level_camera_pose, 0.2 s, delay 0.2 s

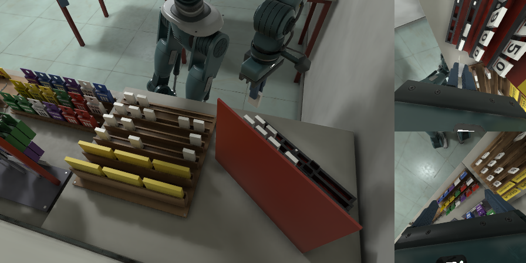R -390 320 655, 0 100 0, 65 0 -76, 110. L 135 493 443, 0 100 1, -72 0 -70, 10. Base. Camera 695, -4 84 55, 100 4 0
R403580414500600500565500424110 L534623361500600501428500430010 B500500500

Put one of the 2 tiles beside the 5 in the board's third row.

L549626343500600500421500439000
